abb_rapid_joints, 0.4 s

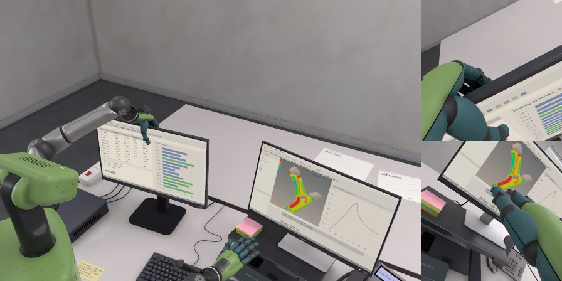R joints 55 36 -76 114 -4 -56 72, 586 -21 261, 54 21 -82, 76 29 58, 30, tips 55 104 75, 27 143 97, 4 153 102, -18 145 97, -40 124 84. L joints 66 85 -42 97 69 -82 53, 513 559 456, 15 -16 -98, -76 -65 -1, 47, tips 15 -16 124, 21 -78 126, 4 -77 125, -12 -79 121, -27 -80 109. Camera 133 -762 1306, 37 76 -54, 90 -44 0
T_ROB_R: MoveAbsJ [54.9,36.2,-75.6,113.8,-3.8,-55.7,72.5], vmax, fine, tool0;
T_ROB_R: g_MoveTo 29.6;
T_ROB_R: Set_thumb [55.3,103.6,74.6];
T_ROB_R: Set_index [27.1,143.3,97.0];
T_ROB_R: Set_middle [4.0,153.2,101.7];
T_ROB_R: Set_ring [-17.9,144.6,97.3];
T_ROB_R: Set_little [-40.0,124.4,83.7];
T_ROB_L: MoveAbsJ [66.0,84.8,-41.8,96.9,68.5,-81.7,52.7], vmax, fine, tool0;
T_ROB_L: g_MoveTo 46.7;
T_ROB_L: Set_thumb [15.0,-15.8,124.4];
T_ROB_L: Set_index [20.9,-77.5,125.6];
T_ROB_L: Set_middle [4.2,-77.4,125.1];
T_ROB_L: Set_ring [-12.4,-78.6,121.4];
T_ROB_L: Set_little [-27.4,-80.4,109.0];

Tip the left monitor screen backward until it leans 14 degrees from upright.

T_ROB_R: MoveAbsJ [55.0,36.1,-75.7,113.7,-3.8,-55.8,72.4], vmax, fine, tool0;
T_ROB_R: Set_thumb [55.4,103.6,74.6];
T_ROB_R: Set_index [27.0,143.5,96.9];
T_ROB_R: Set_middle [3.9,153.2,101.6];
T_ROB_R: Set_ring [-18.0,144.6,97.2];
T_ROB_R: Set_little [-40.2,124.4,83.6];
T_ROB_L: MoveAbsJ [62.8,86.5,-43.3,97.9,69.6,-77.6,54.2], vmax, fine, tool0;
T_ROB_L: g_MoveTo 44.2;
T_ROB_L: Set_thumb [15.1,-18.3,124.4];
T_ROB_L: Set_index [20.9,-74.6,125.6];
T_ROB_L: Set_middle [4.2,-74.9,125.1];
T_ROB_L: Set_ring [-12.5,-76.1,121.4];
T_ROB_L: Set_little [-27.5,-77.9,109.0];
